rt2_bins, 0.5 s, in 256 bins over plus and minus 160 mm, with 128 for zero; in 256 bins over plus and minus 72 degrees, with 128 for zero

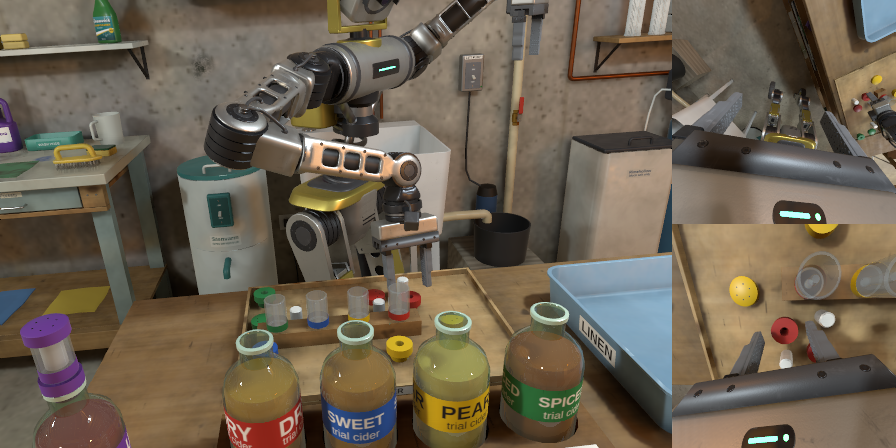R 332 -312 63, 16 -12 -98, -62 -78 0, 58. L 383 128 427, 0 0 -100, 0 -100 0, 110. Base. Camera 717 -1050 529, -55 74 -38, 82 57 -5

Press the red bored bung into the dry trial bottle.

0 129 127 127 128 128 128 120 128 128 128 128 128 128 0 128 128 128
